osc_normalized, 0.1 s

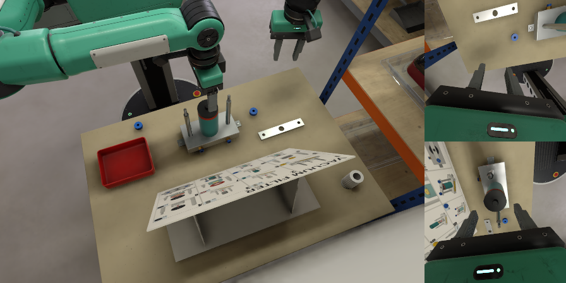R 492 108 205, 1 0 -100, -100 0 -1, 74. L 452 349 214, 0 0 -100, -37 -93 0, 40. Base. Camera 888 -3 745, -44 13 -89, 34 94 -3

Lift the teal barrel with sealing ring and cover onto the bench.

[0.002, -0.001, -0.051, 0.000, 0.000, 0.000, -0.34, 0.000, 0.000, 0.000, 0.000, 0.000, 0.000, 0.27, 0.000, 0.000, 0.000]
